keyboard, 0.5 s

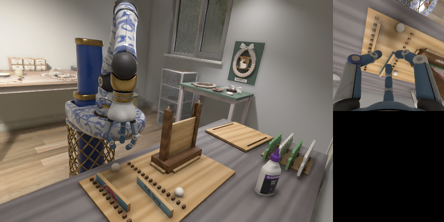R -115 313 561, 0 100 1, 80 0 60, 35, tips 0 -26 146, 22 13 146, -22 13 147. Base. Camera 1277, 3 31 95, 99 -11 0

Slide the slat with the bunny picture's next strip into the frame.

> a30 f66 s30 q9
